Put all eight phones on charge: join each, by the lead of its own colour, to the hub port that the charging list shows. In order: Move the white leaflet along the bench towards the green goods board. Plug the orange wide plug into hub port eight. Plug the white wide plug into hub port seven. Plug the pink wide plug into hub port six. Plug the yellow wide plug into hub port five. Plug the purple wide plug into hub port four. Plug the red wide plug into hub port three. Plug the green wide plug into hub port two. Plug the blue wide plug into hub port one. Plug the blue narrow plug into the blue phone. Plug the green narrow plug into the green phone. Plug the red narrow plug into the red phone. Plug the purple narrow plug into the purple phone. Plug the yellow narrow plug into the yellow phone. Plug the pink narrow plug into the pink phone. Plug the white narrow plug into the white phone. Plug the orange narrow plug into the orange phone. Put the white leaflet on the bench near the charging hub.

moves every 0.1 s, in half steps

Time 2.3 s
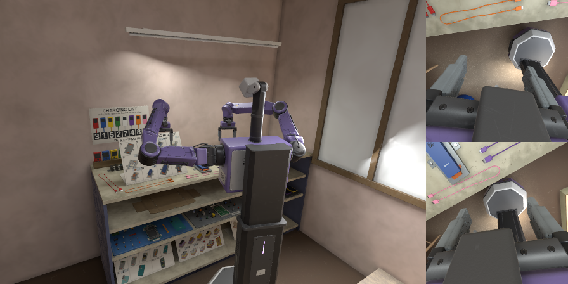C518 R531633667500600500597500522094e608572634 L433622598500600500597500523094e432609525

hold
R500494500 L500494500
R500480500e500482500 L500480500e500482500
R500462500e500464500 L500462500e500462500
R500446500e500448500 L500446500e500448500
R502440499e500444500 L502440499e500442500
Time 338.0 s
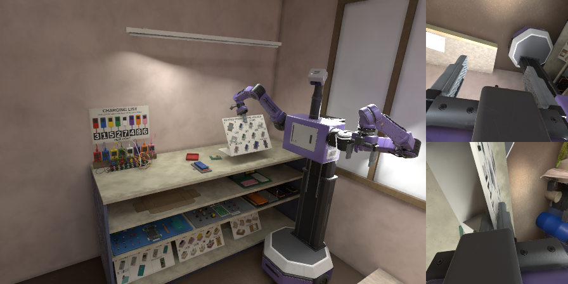C518 R571621752527586456545449427007e580553698 L671608517500600500448500586094e740595539

B559500500
B563500500
B566500500
B569500501
B572500501
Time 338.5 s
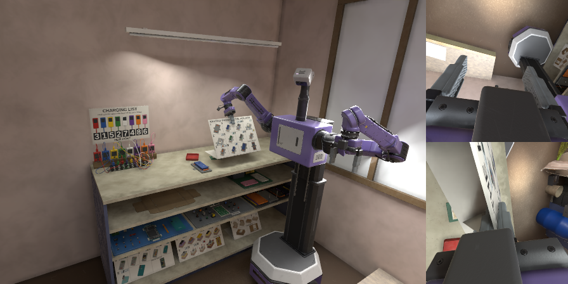C518 R543621735527586456545449427007e553553682 L644608501500600500448500585094e713595523

B574500501
B576500500
B578500500
B579500501
B580500501
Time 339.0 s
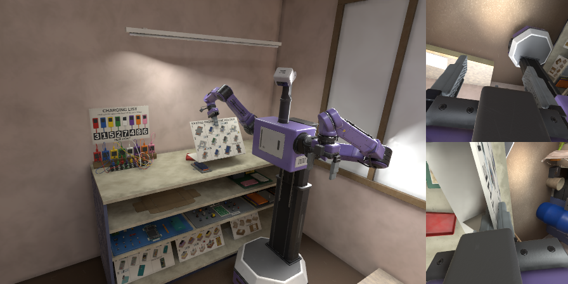C518 R513621717527586456545449427007e519553661 L614608483500600500448500585094e680595503

B580500501
R502498499 B580500500
B579500501
B579500501
B577500501
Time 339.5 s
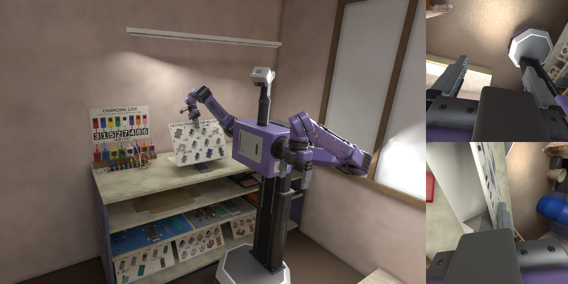C518 R475621693527586456545449427007e485553640 L577608459500600500448500585094e646595482

B575500500
B573500500
B571500500
B568500501
B564500501
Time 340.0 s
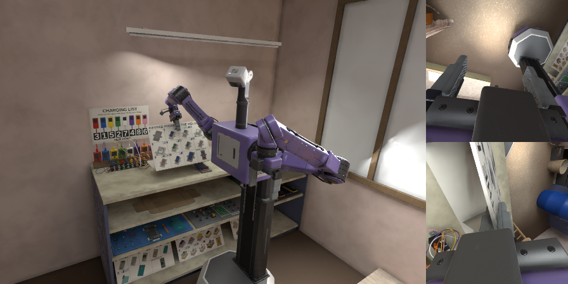C518 R443621674527586456545449427007e453553620 L545609440500600500448500585094e615595463

B561500501
B557500500
B552500500
B547500500
B543500500
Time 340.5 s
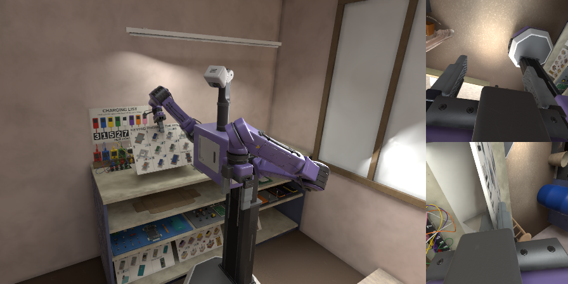C518 R421621660527586457545449427007e430553606 L523609426500600500448500585094e591595448

B539500500
B533500500
B527500500
B522500500
B516500500
